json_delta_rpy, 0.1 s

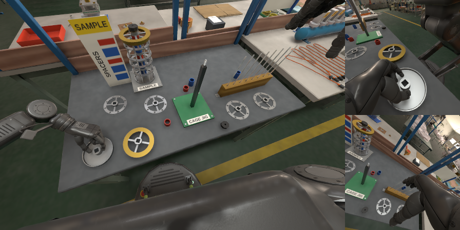R 338 -372 412, 0 0 -100, 100 0 0, 96, tips 15 -12 123, 21 106 124, 4 106 125, -13 107 122, -28 104 102. L 298 276 28, -50 0 -86, 0 100 0, 25, tips 15 -19 124, 16 -74 125, 6 -44 74, -10 -40 66, -22 -39 60. Base. Head -11 53. Camera 123 -14 540, 48 -11 -87, -19 -98 2

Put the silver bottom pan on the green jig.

{"left": {"position": {"x": 0.0, "y": 0.0, "z": -1.0}, "grip": 0.21, "thumb": {"thumb_x": -0.9, "thumb_y": -2.4, "thumb_z": 0.0}, "index": {"index_x": -0.5, "index_y": 1.6, "index_z": 0.0}}}
